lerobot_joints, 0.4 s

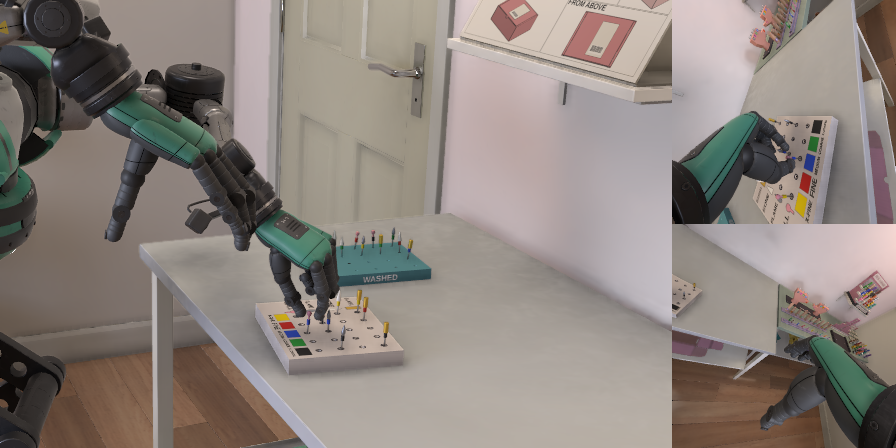R joints 69 130 -32 123 119 -65 9, 370 -418 293, 0 0 -100, 100 0 0, 96, tips 15 -12 123, 21 106 124, 4 106 125, -13 107 122, -28 104 102. L joints 100 31 -95 115 43 -71 57, 519 -17 57, 19 15 -97, -84 54 -8, 5, tips 15 -32 125, 15 -61 126, 7 -44 74, -10 -40 66, -22 -39 59. Torso joints 160. Camera 438 -1421 614, 8 95 -30, 100 -7 4
{"right_j1.pos": 69.2, "right_j2.pos": 129.7, "right_j3.pos": -31.8, "right_j4.pos": 123.4, "right_j5.pos": 119.4, "right_j6.pos": -64.7, "right_j7.pos": 9.1, "right_grip.pos": 100, "right_thumb_x.pos": 14.9, "right_thumb_y.pos": -12.0, "right_thumb_z.pos": 123.1, "right_index_x.pos": 21.1, "right_index_y.pos": 105.6, "right_index_z.pos": 124.2, "right_middle_x.pos": 3.9, "right_middle_y.pos": 106.3, "right_middle_z.pos": 125.3, "right_ring_x.pos": -12.6, "right_ring_y.pos": 106.7, "right_ring_z.pos": 121.6, "right_little_x.pos": -28.2, "right_little_y.pos": 104.3, "right_little_z.pos": 102.2, "left_j1.pos": 100.5, "left_j2.pos": 30.7, "left_j3.pos": -95.0, "left_j4.pos": 115.1, "left_j5.pos": 42.7, "left_j6.pos": -71.1, "left_j7.pos": 56.9, "left_grip.pos": 5, "left_thumb_x.pos": 14.8, "left_thumb_y.pos": -32.2, "left_thumb_z.pos": 124.6, "left_index_x.pos": 15.4, "left_index_y.pos": -60.8, "left_index_z.pos": 125.5, "left_middle_x.pos": 6.7, "left_middle_y.pos": -43.9, "left_middle_z.pos": 74.3, "left_ring_x.pos": -9.7, "left_ring_y.pos": -40.0, "left_ring_z.pos": 66.0, "left_little_x.pos": -21.6, "left_little_y.pos": -39.4, "left_little_z.pos": 59.3, "t1.pos": 160.2}

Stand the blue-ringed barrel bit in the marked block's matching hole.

{"right_j1.pos": 69.1, "right_j2.pos": 129.7, "right_j3.pos": -31.6, "right_j4.pos": 123.3, "right_j5.pos": 119.4, "right_j6.pos": -64.8, "right_j7.pos": 9.1, "right_grip.pos": 100, "right_thumb_x.pos": 14.9, "right_thumb_y.pos": -12.0, "right_thumb_z.pos": 123.1, "right_index_x.pos": 21.1, "right_index_y.pos": 105.6, "right_index_z.pos": 124.2, "right_middle_x.pos": 3.9, "right_middle_y.pos": 106.3, "right_middle_z.pos": 125.3, "right_ring_x.pos": -12.6, "right_ring_y.pos": 106.7, "right_ring_z.pos": 121.6, "right_little_x.pos": -28.2, "right_little_y.pos": 104.3, "right_little_z.pos": 102.2, "left_j1.pos": 104.2, "left_j2.pos": 39.9, "left_j3.pos": -92.6, "left_j4.pos": 114.2, "left_j5.pos": 51.8, "left_j6.pos": -66.5, "left_j7.pos": 45.7, "left_grip.pos": 5, "left_thumb_x.pos": 15.1, "left_thumb_y.pos": -32.1, "left_thumb_z.pos": 124.6, "left_index_x.pos": 15.1, "left_index_y.pos": -61.4, "left_index_z.pos": 125.6, "left_middle_x.pos": 6.7, "left_middle_y.pos": -43.9, "left_middle_z.pos": 74.4, "left_ring_x.pos": -9.7, "left_ring_y.pos": -40.1, "left_ring_z.pos": 66.2, "left_little_x.pos": -21.4, "left_little_y.pos": -39.4, "left_little_z.pos": 59.3, "t1.pos": 159.7}
